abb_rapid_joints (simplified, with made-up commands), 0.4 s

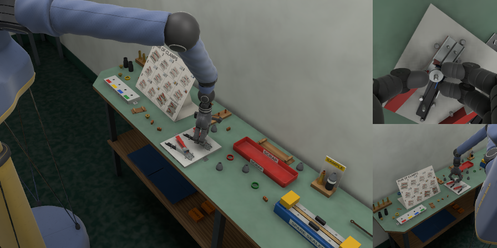R joints 54 95 -102 91 -42 2 -82, 343 -866 35, 0 1 -100, -98 19 0, 14, tips 0 -19 158, 15 18 160, -15 18 160. Torso joints 911. Base. Camera -939 -1015 1163, 77 14 -63, 20 -98 2
MoveAbsJ [53.9,94.5,-102.1,91.2,-41.6,1.7,-82.1], v10, fine, tool0;
g_MoveTo 14.3;
Set_thumb [0.0,-19.3,158.3];
Set_index [15.2,17.5,160.0];
Set_middle [-15.2,17.5,160.2];
Set_torso [910.6];
Set_base [0.0,0.0,0.0];

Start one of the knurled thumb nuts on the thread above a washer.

MoveAbsJ [54.7,96.9,-99.3,93.8,-45.1,1.3,-82.4], v100, fine, tool0;
g_MoveTo 14.6;
Set_index [15.2,17.5,160.1];
Set_middle [-15.2,17.5,159.6];
